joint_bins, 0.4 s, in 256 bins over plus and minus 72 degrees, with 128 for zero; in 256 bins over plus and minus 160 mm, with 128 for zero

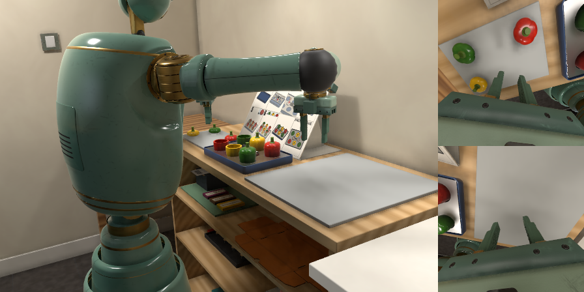R joints 106 61 -97 109 126 -106 62, 477 -306 932, -1 0 -100, 34 -94 -1, 51. L joints 92 56 -85 105 119 -108 43, 493 284 894, -1 0 -100, -65 -76 1, 31. Torso joints 262. Base. Camera -380 -1092 1244, 53 80 -27, 82 -57 -6

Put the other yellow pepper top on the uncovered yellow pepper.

128 128 128 128 128 128 128 117 119 147 134 119 124 134 97 71 128 128 128 128
